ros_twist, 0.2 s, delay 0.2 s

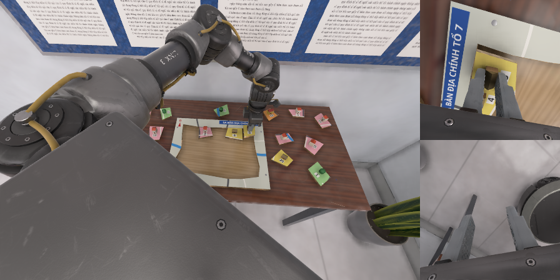R 400 -497 882, 1 0 -100, -100 6 -1, 44. L 593 217 827, 0 0 -100, -79 -61 0, 15. Base. Head 40 57. Camera 104 46 1470, 41 35 -84, 64 -77 0

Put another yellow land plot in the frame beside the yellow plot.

right_twist: {linear: {x: 0.000, y: 0.000, z: 0.000}, angular: {x: 0.00, y: 0.00, z: 0.00}}
right_gripper: {position: 0.044}
left_twist: {linear: {x: 0.000, y: -0.003, z: -0.005}, angular: {x: -0.01, y: 0.02, z: 0.00}}
left_gripper: {position: 0.000}
cmd_vel: {linear: {x: 0.000, y: 0.000}, angular: {z: 0.00}}
head: {pan: 0.00, tilt: 0.00}
